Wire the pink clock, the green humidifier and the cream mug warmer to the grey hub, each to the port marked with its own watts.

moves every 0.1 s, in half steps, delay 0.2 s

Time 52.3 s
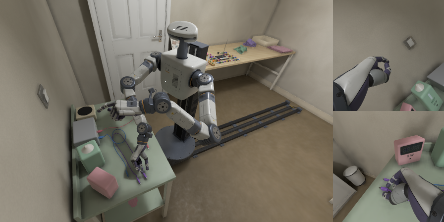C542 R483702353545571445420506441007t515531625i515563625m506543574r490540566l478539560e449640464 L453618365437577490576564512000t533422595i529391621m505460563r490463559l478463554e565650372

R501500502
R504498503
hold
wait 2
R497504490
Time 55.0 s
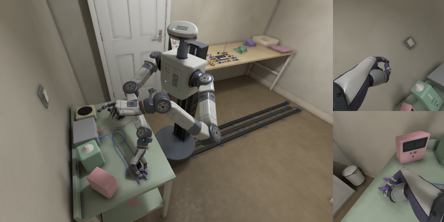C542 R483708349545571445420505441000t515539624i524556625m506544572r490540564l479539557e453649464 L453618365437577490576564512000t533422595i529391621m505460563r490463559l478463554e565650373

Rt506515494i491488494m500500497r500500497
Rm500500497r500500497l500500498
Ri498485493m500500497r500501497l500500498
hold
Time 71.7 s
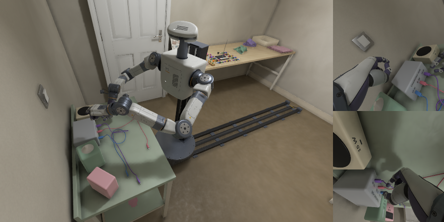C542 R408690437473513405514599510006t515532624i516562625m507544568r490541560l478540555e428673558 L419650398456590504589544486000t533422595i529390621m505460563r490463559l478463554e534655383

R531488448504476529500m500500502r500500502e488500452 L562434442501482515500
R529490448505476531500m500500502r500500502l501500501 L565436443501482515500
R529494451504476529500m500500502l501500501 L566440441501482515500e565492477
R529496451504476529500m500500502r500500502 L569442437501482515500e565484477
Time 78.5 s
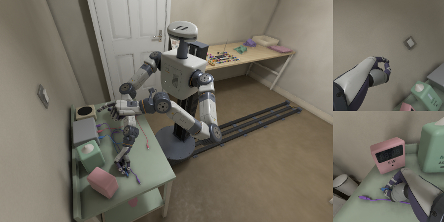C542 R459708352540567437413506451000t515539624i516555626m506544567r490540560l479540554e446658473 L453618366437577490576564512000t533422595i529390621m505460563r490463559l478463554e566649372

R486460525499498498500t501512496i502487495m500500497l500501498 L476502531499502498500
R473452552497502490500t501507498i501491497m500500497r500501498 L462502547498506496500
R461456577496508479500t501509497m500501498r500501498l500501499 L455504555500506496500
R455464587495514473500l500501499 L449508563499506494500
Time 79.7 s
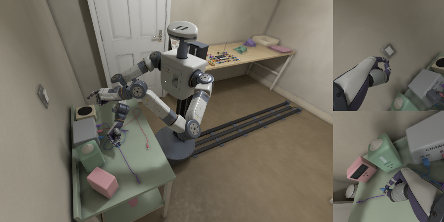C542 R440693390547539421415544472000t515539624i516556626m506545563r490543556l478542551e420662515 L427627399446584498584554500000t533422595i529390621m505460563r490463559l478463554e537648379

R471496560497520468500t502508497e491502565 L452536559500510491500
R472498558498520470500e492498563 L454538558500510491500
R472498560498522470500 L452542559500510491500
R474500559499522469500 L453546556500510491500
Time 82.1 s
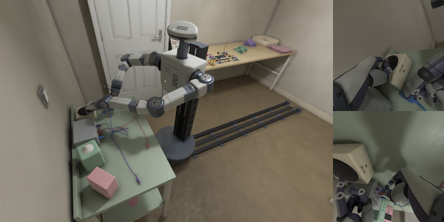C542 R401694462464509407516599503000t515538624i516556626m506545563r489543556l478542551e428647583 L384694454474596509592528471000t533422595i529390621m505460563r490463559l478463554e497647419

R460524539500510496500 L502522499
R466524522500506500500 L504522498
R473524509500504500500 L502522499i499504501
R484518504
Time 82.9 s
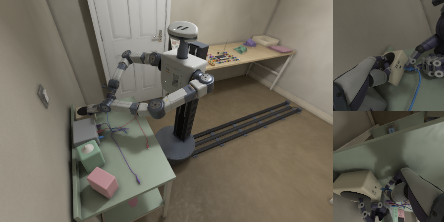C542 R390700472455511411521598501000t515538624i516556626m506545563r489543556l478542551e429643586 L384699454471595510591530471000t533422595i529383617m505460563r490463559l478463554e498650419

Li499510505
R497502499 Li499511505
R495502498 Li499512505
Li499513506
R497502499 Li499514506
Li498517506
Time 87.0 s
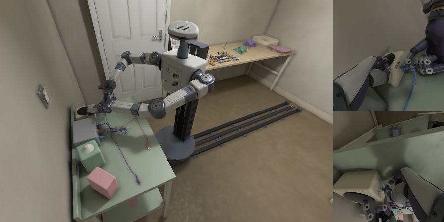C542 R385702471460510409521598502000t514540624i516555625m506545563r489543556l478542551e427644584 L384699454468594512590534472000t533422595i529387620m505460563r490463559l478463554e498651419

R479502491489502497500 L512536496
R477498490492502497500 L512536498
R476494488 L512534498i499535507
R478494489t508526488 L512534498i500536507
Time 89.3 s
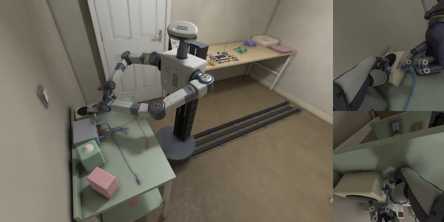C542 R383702471460504408524597494000t513540623i516559626m506545563r489543556l478542551e428644585 L386694453471595510591530472000t533422595i530409626m505460563r490463559l478463554e500646413

R517488532t502494501m500499504r500499503l500499503 L542410451500494504500i502479497
R523474531498498501500i500500499m500499507r500498506l501498506 L545416445501490506500i502477496
R533464519500496504500i500499499m500500504r500499504l500500503 L548422441500490509500i499485496
R541462483502490512500i500498500l500500503 L548432441500490509500i498493498
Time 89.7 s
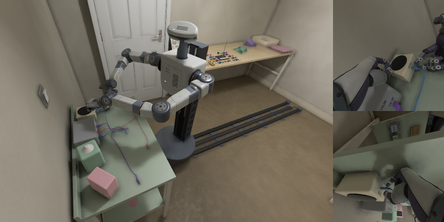C542 R386699477460504408524597494006t514533624i515564626m507544566r490542559l478541554e430636590 L394675442469595508591532475000t533422595i530401625m505460563r490463559l478463554e508638398

R545466445504484521500m500500502r500500502l500500502 L548438441500490509500e557478445
R547472421504480525500r500500502 L549442438502490508500e561478448
R548478419506480529500m500500502r500500502 L552442435500488509500e563482451
R549482418505478531500m500500502r500500502l501500501 L556440430501488511500e572486451
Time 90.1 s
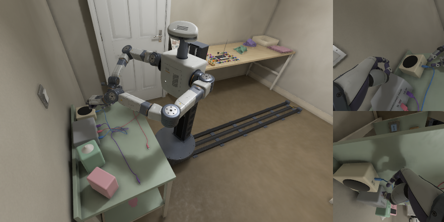C542 R395691471468502405514599497006t515532624i515562625m507543570r490541563l478540558e429638588 L404660430462592505591539483000t533422595i529390622m505460563r490463559l478463554e520633386

R548486423505476531500m500500502 L558442429502488512500e570486457
R545490427505476531500m500500502e486554447 L557446427501488511500
R544494429505476531500m500500502l500499501e486548444 L557448427501486511500
R543496430505476531500e487546441 L560448426501486511500
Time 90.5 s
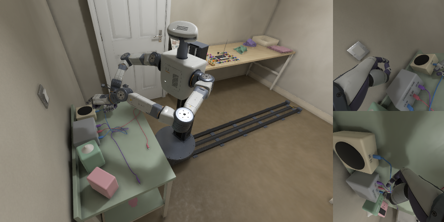C542 R406688453484500401492600502005t515532624i515562625m507543572r490541565l479540559e426652578 L415648415454589502588546491000t533422595i528390622m505460563r490463559l478463554e535630376

R542498433505478531500e489542440 L560452426501488511500
R540496434505478531500 L559452424501488511500
R539498437506478529500 L560454426501488511500
R539500437507476530500 L562456425501488511500
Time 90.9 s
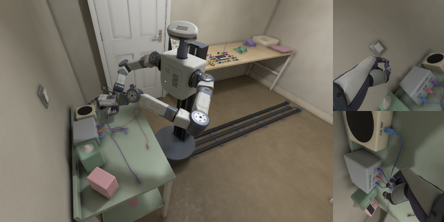C542 R416687439501502400468595502005t515532624i515562625m507543574r490541566l478539560e423660565 L428636398446584498584554500000t533422595i528390622m505460563r490463559l478463554e552628371

R537500438505476531500 L561458423501490511500
R537500438505476531500 L561458423500490509500
R537502438504478529500 L561458423500490509500
R539502437504478529500 L559460426499492507500
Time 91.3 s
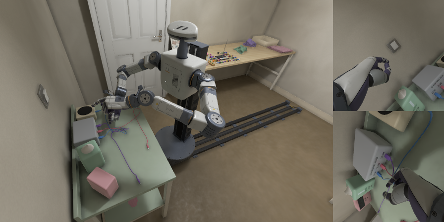C542 R425687425517509402448585498005t515532624i515562625m507543574r490541566l478539560e422666552 L440627382440580494580560507000t533422595i528390622m505460563r490463559l478463554e568627368

R537502438507478530500 L553466434501494506500e557484502
R537502438507476530500e492496429 L535476455500496504500
R539502437505476531500e495492430 L514490479
R537504438505476531500 L501500497
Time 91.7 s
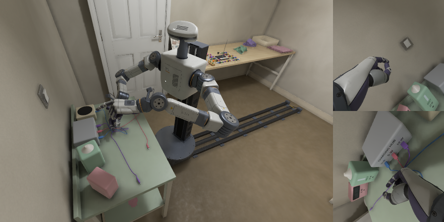C542 R433688412530518407431572491005t515532624i515562625m507543574r490541566l478539560e421667537 L452619367436577491576564512000t533422595i528390622m505460563r490463559l478463554e580624369

R537506438505478531500
R538506435505478531500
R542506433505478531500
R543506432507476530500
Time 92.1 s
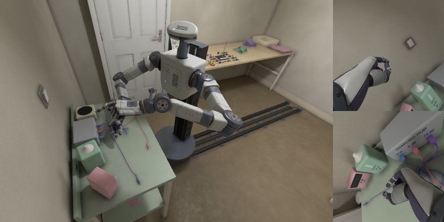C542 R442689398541530414418555481005t515532624i515562625m507543574r490541566l478539560e421666521 L453618366436576490576564512000t533422595i528390622m505460563r490463559l478463554e580624369

R545508431507476530500
R544510429504478529500
R546512428505478531500
R549512425505478531500
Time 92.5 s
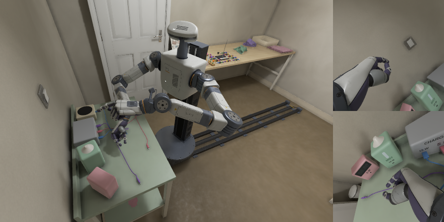C542 R451691384547543423413536468005t515532624i515562625m507543574r490541566l478539560e424663505 L453618366436576490576564512000t533422595i528390622m505460563r490463559l478463554e580624369

R553514420505476531500
R555518415507478530500
R557522411506478529500
R556524417504482525500
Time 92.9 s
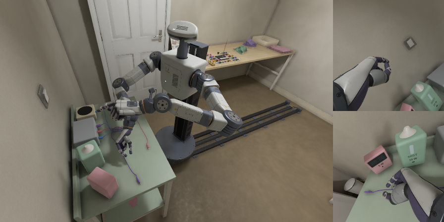C542 R462695368548557433413518453005t515532624i515562625m507543574r490541566l478539560e433658486 L453618366436576490576564512000t533422595i528390622m505460563r490463559l478463554e580624369

R550526427503488519500
R539524441501494511500
R529520456
R518514475500500500500
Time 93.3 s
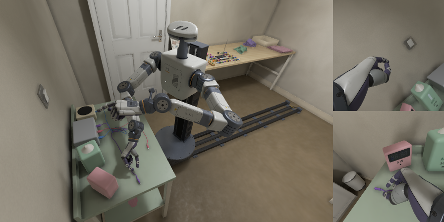C542 R473700351545567441418506443005t515532624i515562625m507543574r490541566l478539560e448655470 L453618366436576490576564512000t533422595i528390622m505460563r490463559l478463554e580624369

R508506489
hold
hold
hold
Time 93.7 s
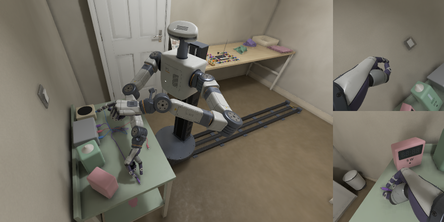C542 R476703346545567441418505443005t515532624i515562625m507543574r490541566l478539560e453655467 L453618366436576490575565512000t533422595i528390622m505460563r490463559l478463554e580624369

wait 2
R503498501
hold
R502498499
hold
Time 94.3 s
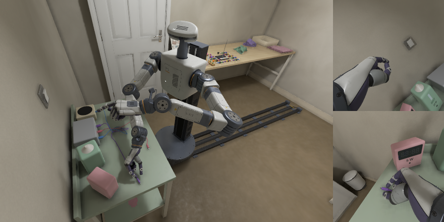C542 R476702346545567441418505443005t515532624i515562625m507543574r490541566l478539560e453655467 L453618366436576490575565512000t533422595i528390622m505460563r490463559l478463554e580624369

hold
R497506490
R495512482
R496518484
R496518488500498500500
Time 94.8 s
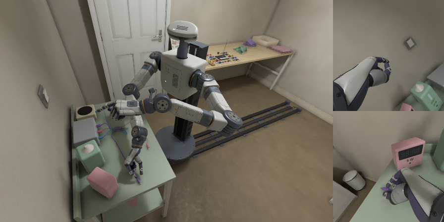C542 R476703345545567441418505443005t515532624i515562625m507543574r490541566l478539560e455655466 L453618366436576490575564512000t533422595i528390622m505460563r490463559l478463554e580624369

R498516492
R498514496
R499514498
R500510500
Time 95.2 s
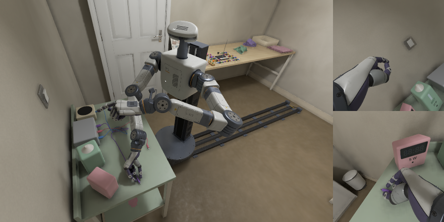C542 R475706343546567441418505442005t515532624i515562625m507543574r490541566l478539560e458656464 L453618366436576490575564512000t533422595i528390622m505460563r490463559l478463554e580624369

R500506500
R500502500
hold
Rl501500500
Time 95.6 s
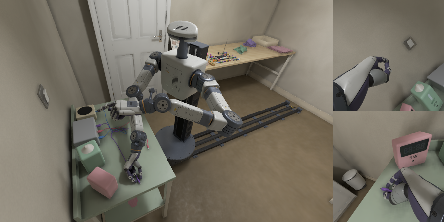C542 R475708342546567441418505442005t515532624i515562625m507543574r490541566l478539560e459656464 L453618366436576490575565512000t533422595i528390622m505460563r490463559l478463554e580624369

Rt500505500i500495500
hold
Ri501495500
Rt501504500i501495500
Rt500504500i500495500
Rt500502499i500497499
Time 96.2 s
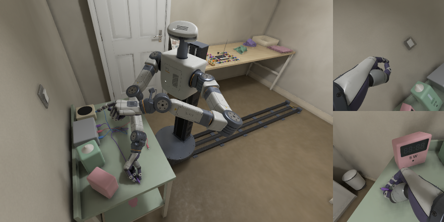C542 R475708342546567441418505442000t515536624i516557626m507543574r490541566l479539560e459656464 L453618366436576490575565512000t533422595i528390622m505460563r490463559l478463554e580624369

Rt501509497i502490496m500500498r500500498l500501498
Rt502516494i503484493m500500497r500500497l500500497
Rt502518494i503483493m500500497l501500497
Rt502519493i503482492m500500497r500500497l501500497
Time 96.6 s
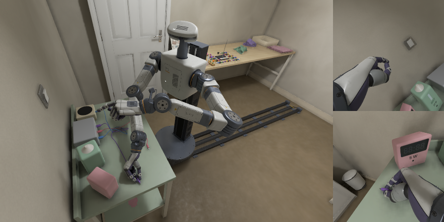C542 R475708342546567441418505442000t515537624i516555625m507543573r490541565l479539559e459656464 L453618366436576490575565512000t533422595i528390622m505460563r490463559l478463554e580624369

Rt501513495i502487495m500500497r500500497
Rm500500497l500500498
Rm500500497r500501497l500500498
R498496501t501508497i502491497m500500497l500501498 L497500499
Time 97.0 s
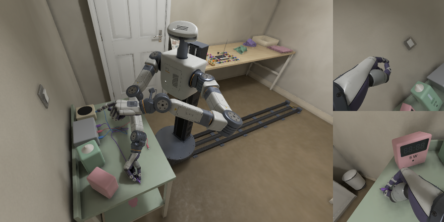C542 R475708342546567441418505442000t515538624i516555625m507544569r490540561l479539555e459656464 L453618366436576490575565512000t533422595i528390622m505460563r490463559l478463554e580624369

R496478505501502497500m500500497r500501497l500501498 L489502501
R490458512500506491500m500500497l500501498 L479506502501502497500
R485454519498512483500t501509498i501491497m500501498r500501498 L471514501500502496500
R477462525498518474500e453498527 L470522502500504496500
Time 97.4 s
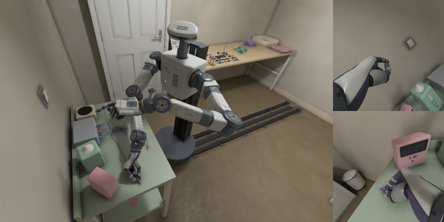C542 R475705343546566441418507443000t515538624i517555626m507544565r490541558l479540553e455655466 L452618366436576490576564512000t533422595i528390622m505460563r490463559l478463554e578624368

R476470528498522470500m500501499r500501499l500501499e455496526 L471532501500504496500
R476478528498522470500e458494527 L470538500500506496500
R476484528499522471500e465502527 L473544500501508493500
R476486528499522471500 L474548502500508491500
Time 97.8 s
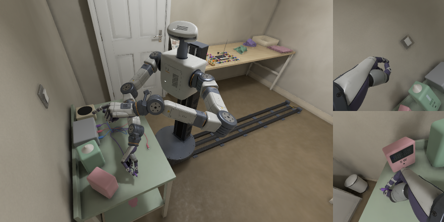C542 R470697348549556433413522455000t515538624i516555626m507545563r490542556l478541551e446654471 L445624366439579492578562510000t533422595i528390622m505460563r490463559l478463554e572626368

R478490527498522470500 L478548500500508491500
R478492527498522470500 L479550499500508491500
R478492527498522470500 L482550500500508491500
R480492526498522470500 L482552500500510491500
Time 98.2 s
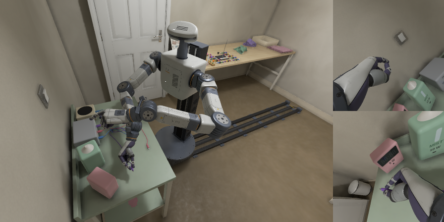C542 R465694354548544424414540469000t515538624i516555626m507545563r490542556l478542551e440658478 L440634366444582496582557505000t533422595i528390622m505460563r490463559l478463554e567628368

R480496526498522470500 L482550500500510491500
R480498526498522470500 L485552501500508491500
R479498525498522470500 L487552500500508491500
R479496525498522470500 L487554500501510493500
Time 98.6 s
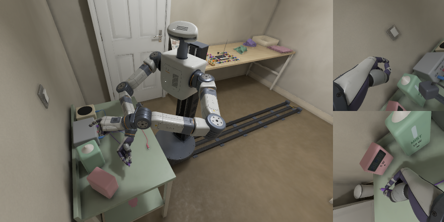C542 R461692359543533416421558482000t515538624i516555626m507545563r490542556l478542551e438663484 L437645367449586500586551499000t533422595i528390622m505460563r490463559l478463554e562632369

R481498524499522471500 L487552500501508493500e478516505
R481498524499522471500 L488552499501508493500e482512505
R481500524498522470500 L490552498501508493500e480516506
R481500524498522470500 L491554500501506493500
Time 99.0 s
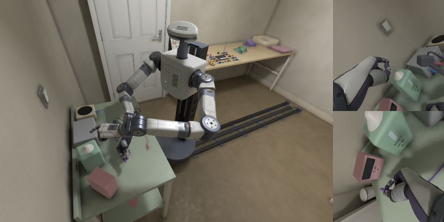C542 R456691364535523409433574493000t515538624i516555626m507545563r490542556l478542551e437668489 L434657367454589503589546493000t533422595i528390622m505460563r490463559l478463554e558636370

R478500523498522470500 L491552500499504494500
R480500522498522470500 L493548499500504496500
R480502522498522470500e493510522 L496542500
R479504525499522471500e484500522 L497538499
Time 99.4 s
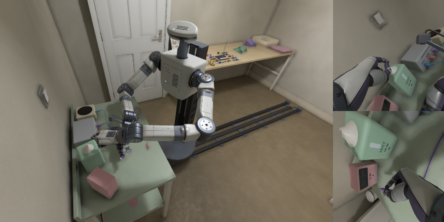C542 R451691369523514404451587501000t515538624i516555626m507545563r490542556l478542551e437672494 L432668367459591505590542490000t533422595i528390622m505460563r490463559l478463554e554641372

R478502523499522471500e489504522 L498534501
R478502523498522470500e498514522 L498530501499500498500
R476504524498522470500 L500526500
R475506522499522471500 L500522500
